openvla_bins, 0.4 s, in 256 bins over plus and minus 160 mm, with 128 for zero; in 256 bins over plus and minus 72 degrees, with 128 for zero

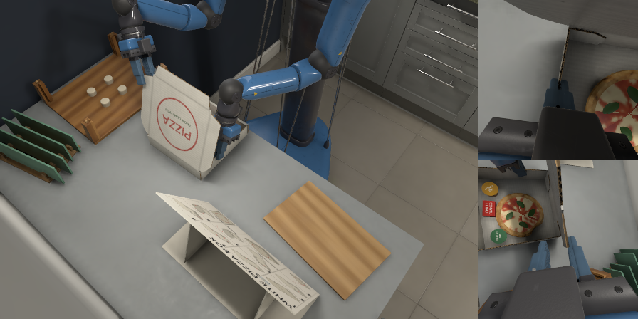R -284 -245 1233, 20 93 31, -60 36 -71, 31. L -66 -16 1298, -19 81 56, -78 -47 41, 3. Base. Camera 1109, -1 -56 -83

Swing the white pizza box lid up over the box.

131 126 128 130 121 132 20 128 128 128 128 128 128 0 128 128 128
